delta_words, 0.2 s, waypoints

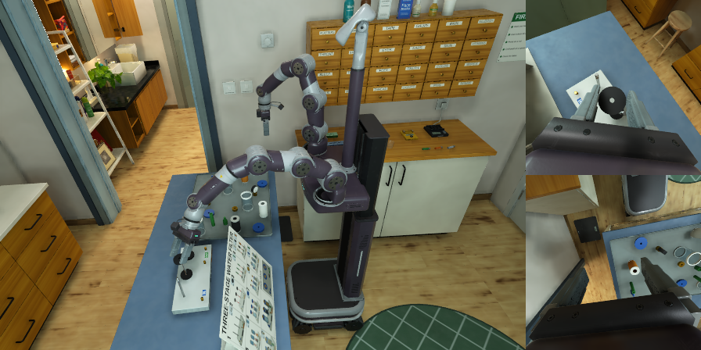R -32 812 1544, 0 100 -1, 3 -1 -100, 94. L -376 921 765, -39 77 -50, -78 1 62, 48. Base. Camera 1111, -4 59 81, 100 6 0

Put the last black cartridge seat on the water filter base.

R left 7 up 2 near 7 tipaway 0 L left 6 down 5 near 7 tipaway 1 close 3 B504559499
